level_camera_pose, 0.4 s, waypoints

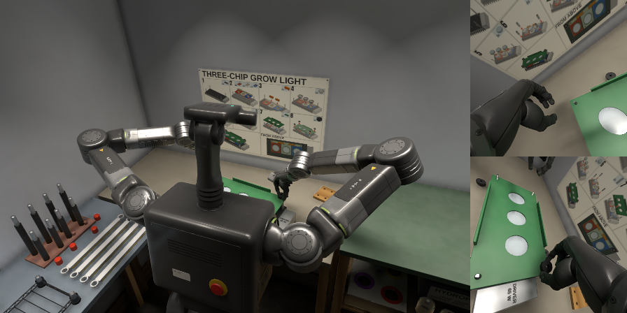R 117 796 947, 0 100 0, -40 0 92, 13, tips 16 27 124, 15 65 125, 6 44 69, -10 40 61, -21 40 56. L -167 743 1110, 0 100 0, -41 0 -91, 18, tips 15 -30 125, 24 -63 126, 6 -63 125, -10 -40 66, -21 -39 60. Base. Camera 896, -4 54 84, 100 7 0
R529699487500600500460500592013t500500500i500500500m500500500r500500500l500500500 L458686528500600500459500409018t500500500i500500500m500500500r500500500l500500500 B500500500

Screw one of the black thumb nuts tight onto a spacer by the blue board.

R530699487500600500528500596000t500506498i501493499m500500496r500500497l500501497 L458686527
